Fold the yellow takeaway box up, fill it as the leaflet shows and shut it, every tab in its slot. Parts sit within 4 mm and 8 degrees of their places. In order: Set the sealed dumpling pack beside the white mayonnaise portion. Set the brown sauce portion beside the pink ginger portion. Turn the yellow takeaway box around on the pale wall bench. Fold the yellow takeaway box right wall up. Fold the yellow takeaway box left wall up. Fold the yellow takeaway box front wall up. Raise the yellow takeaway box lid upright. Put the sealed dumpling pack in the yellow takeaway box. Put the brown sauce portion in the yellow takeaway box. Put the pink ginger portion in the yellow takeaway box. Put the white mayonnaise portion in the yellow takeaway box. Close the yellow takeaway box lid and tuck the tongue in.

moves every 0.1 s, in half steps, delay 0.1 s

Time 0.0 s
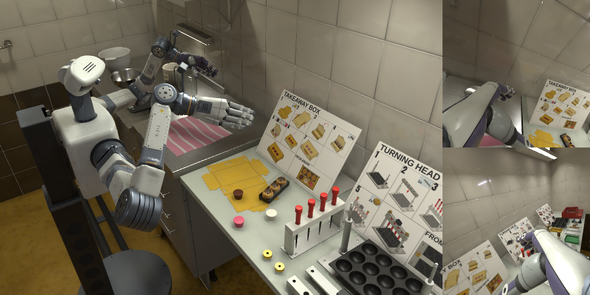C534 R504640498561560552575477438096t515488623i521606624m504606625r487607622l472604602e440663420 L475660626555555437433485427096t515512623i521394624m504394625r487393622l472396602e387696664

hold
R500496500 L500498500
R500488500e500488500 L500490500e500488500
R500478500e500478500 L500476500e500476500
R500466500e502466501 L500464500e500464500
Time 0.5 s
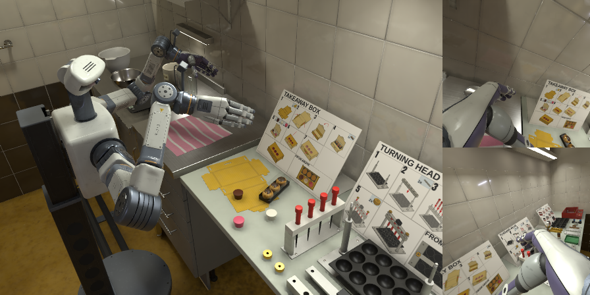C534 R504639498561560552575477438096t515488623i521606624m504606625r487607622l472604602e440662420 L475659626555555437433485427096t515512623i521394624m504394625r487393622l472396602e387696664

R500456500e498456499 L500456500e500456500
R500444500e494442499 L500446500e503448499
R500442500e494440499 L500442500e503444499
R498444499e497444501 L500444500e503446499
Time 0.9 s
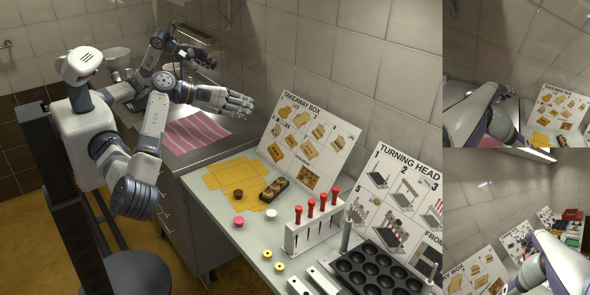C534 R504628498561559552575477438096t515488623i521606624m504606625r487607622l472604602e439650420 L475648626555555437433485427096t515512623i521394624m504394625r487393622l472396602e388684664

R500450500e500450500 L500450500e500450500
R500450500e500450500 L500450500e500450500
R500450500e500450500 L500450500e500450500
R500450500e500450500 L500450500e500450500
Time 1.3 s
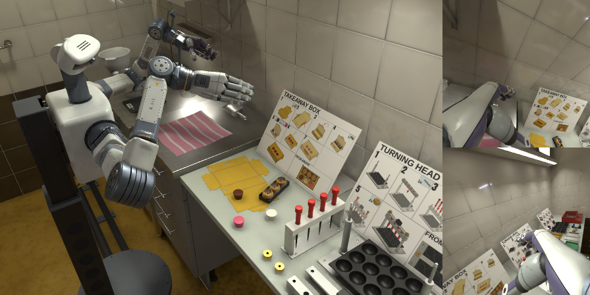C534 R504619498561560552575477438096t515488623i521606624m504606625r487607622l472604602e439643420 L475639626555555437433485427096t515512623i521394624m504394625r487393622l472396602e388677664

R500452500e500452500 L500452500e500452500
R500452500e500452500 L500452500e500452500
R500452500e502452501 L500452500e500452500
R500452500e500452500 L500450500e500450500
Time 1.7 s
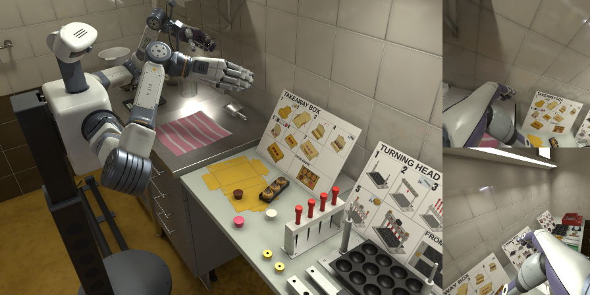C534 R504608498561560552575477438096t515488623i521606624m504606625r487607622l472604602e439630420 L475628626555555437433485427096t515512623i521394624m504394625r487393622l472396602e388665664

R500454500e500454500 L500452500e500452500
R500454500e502456501 L500454500e500454500
R500456500e502456501 L500458500e500456500
R500456500e502456501 L500458500e500456500
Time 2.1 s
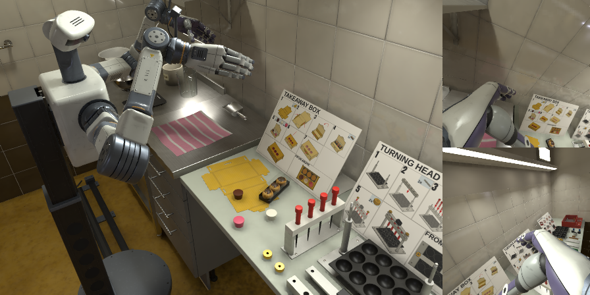C534 R504599498561560552575477438096t515488623i521606624m504606625r487607622l472604602e439622420 L475619626555555437433485427096t515512623i521394624m504394625r487393622l472396602e388656664

R500456500e500456500 L500456500e500456500
R500458500e502458501 L500458500e500458500
R500466500e506466501 L500464500e497462501
R500476500e509478500 L500476500e495472502
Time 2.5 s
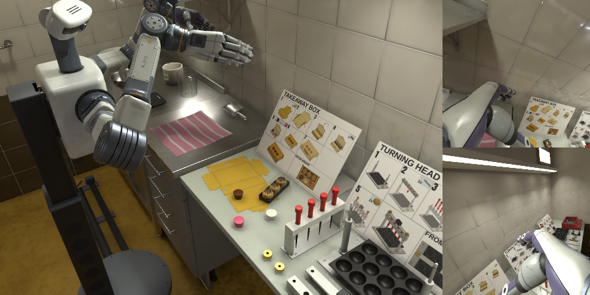C534 R504591498561560552575477438096t515488623i521606624m504606625r487607622l472604602e439614420 L475611626555555437433485427096t515512623i521394624m504394625r487393622l472396602e388648664

L500488500
hold
hold
hold
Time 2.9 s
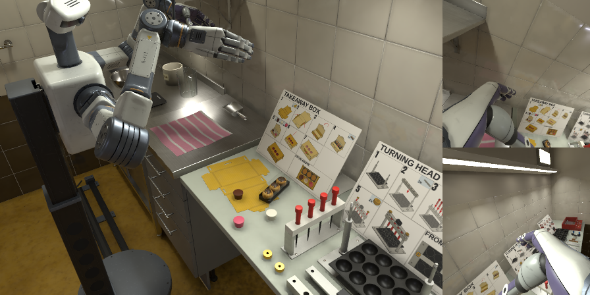C534 R504590498561560552575477438096t515488623i521606624m504606625r487607622l472604602e440613420 L475610626555555438433485427096t515512623i521394624m504394625r487393622l472396602e387646664

R500498500
hold
L500500500 B500498500
B500491500
B500481500
B500470500
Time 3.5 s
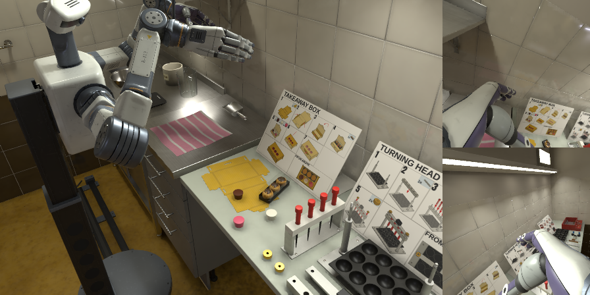C534 R504590497561560552575476438096t515488623i521606624m504606625r487607622l472604602e442612417 L476610625555555437433485427096t515512623i521394624m504394625r487393622l472396602e389646661

B500459500
B500451500
B500444501
B500439501
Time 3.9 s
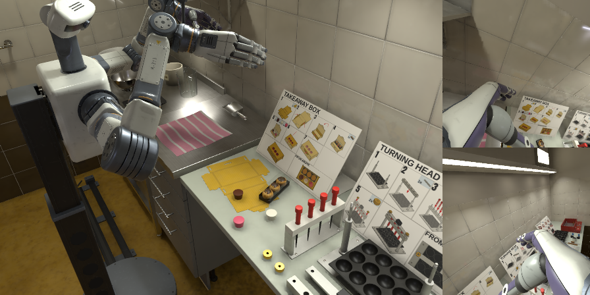C534 R515590481561560552575477438096t515488623i521606624m504606625r487607622l472604602e452612400 L486610609555555437433485427096t515512623i521394624m504394625r487393622l472396602e400646643

B500435501
B500432500
B500432500
B500433500
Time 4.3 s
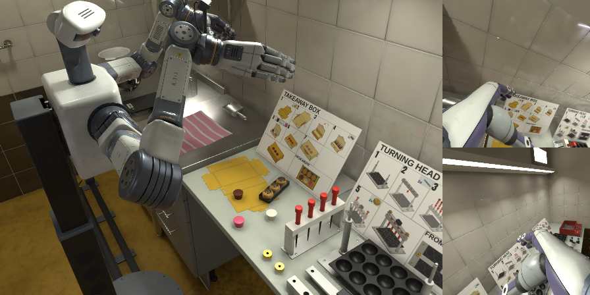C534 R529590457561560552575477438096t515488623i521606624m504606625r487607622l472604602e468612376 L500610585555555438433485427096t515512623i521394624m504394625r487393622l472396602e415646619

B500437500
B500442500
B500449501
B499457501
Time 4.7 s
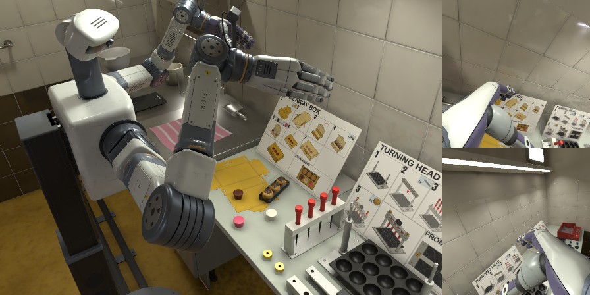C534 R544590433561559552575477438096t515488623i521606624m504606625r487607622l472604602e481613354 L515610561555555438433485427096t515512623i521394624m504394625r487393622l472396602e428646597

B499467500
B500476500
B501486500
hold
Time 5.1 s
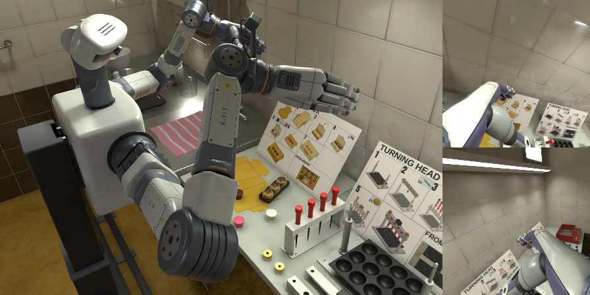C534 R551590422561559553575477438096t515488623i521606624m504606625r487607622l472604602e487613344 L521610550556555438433485427096t515512623i521394624m504394625r487393622l472396602e434646588

hold
hold
hold
hold
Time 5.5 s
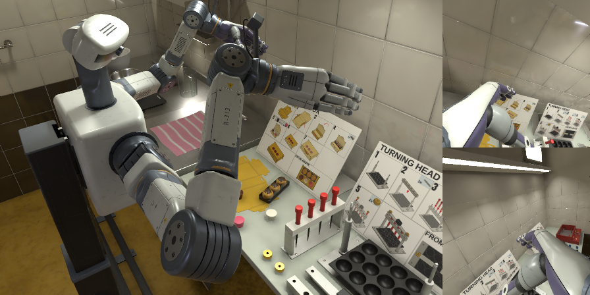C534 R550590423561560552575477439096t515488623i521606624m504606625r487607622l472604602e487612345 L521610551556555438433485427096t515512623i521394624m504394625r487393622l472396602e433646588

hold
hold
hold
hold
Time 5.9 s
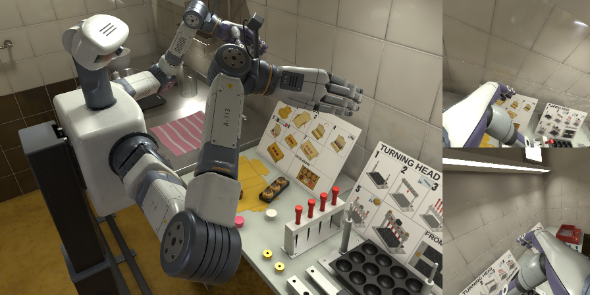C534 R551590422561560552575477438096t515488623i521606624m504606625r487607622l472604602e487612344 L522610550556555438433485427096t515512623i521394624m504394625r487393622l472396602e434646588

hold
hold
Rm500499500
Ri498500500m500488501r500494501l500499500
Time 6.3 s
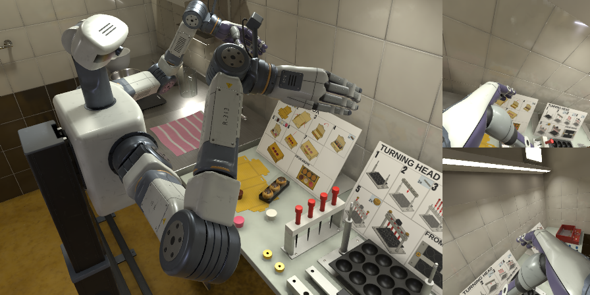C534 R551590422561559552575477438096t515488623i521606624m504606625r487607622l472604602e487612344 L521610550556555438433485427096t515512623i521394624m504394625r487393622l472396602e434646588

Ri496500500m500457488r500467498l502482507
Ri495500500m502442464r502438474l505451500
Rm502456455r502444453l507437475
Ri498500500m502480465r503469452l505456455
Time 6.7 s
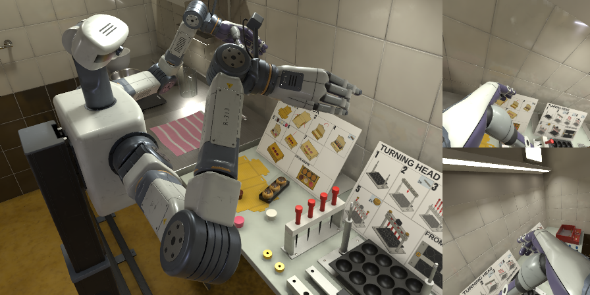C534 R551590423561559552575477438076t515488623i517605624m505554603r487556609l474569608e487612344 L521610550556555438433485427096t515512623i521394624m504394625r487393622l472396602e434646588

Rl503484459
Rm500498493
Rm500499495l501500496
Rr501500498l500500498
